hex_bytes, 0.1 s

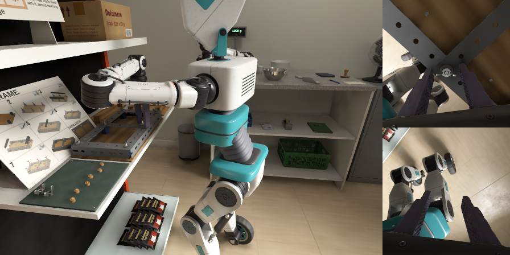R 124 328 1302, 15 96 -25, 86 0 50, 56. L -218 374 910, 0 100 0, -71 1 71, 47. Base. Camera 435, -1 40 92, 100 1 0

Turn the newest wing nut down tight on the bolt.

8008008008008008008F88007FF8007F47F972FF17800800800
